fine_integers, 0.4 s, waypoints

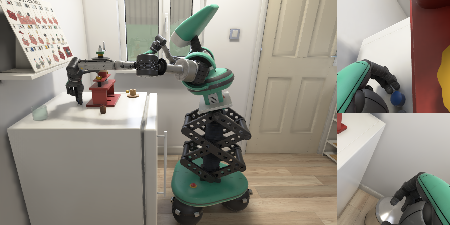R 459 -104 961, -2 15 -99, 98 20 1, 17, tips 15 24 124, 15 70 125, 7 43 74, -10 41 66, -21 39 60. L 685 345 865, 0 -1 -100, -61 79 -1, 35, tips 16 -22 124, 23 -72 125, 6 -72 125, -10 -40 66, -21 -39 60. Base. Camera 56 1368 1219, 15 -93 -35, -99 -16 2
45906,-10379,96083,-19124,-23448,-1532,1718,1524,2428,12438,1510,6957,12532,666,4336,7429,-980,4065,6632,-2104,3897,5952,68468,34452,86472,-10074,29752,-117,3501,1552,-2181,12423,2323,-7176,12524,647,-7189,12506,-986,-4020,6602,-2129,-3930,5983,0,0,0

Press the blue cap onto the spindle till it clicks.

45868,-10373,96077,-19119,-23488,-1526,1688,1540,2451,12440,1460,6975,12541,662,4346,7449,-983,4071,6632,-2079,3890,5954,68619,34362,86389,-10072,29753,-115,2781,1529,-2727,12394,2323,-6777,12524,647,-6691,12506,-959,-3975,6536,-2112,-3922,5936,18,6,-5
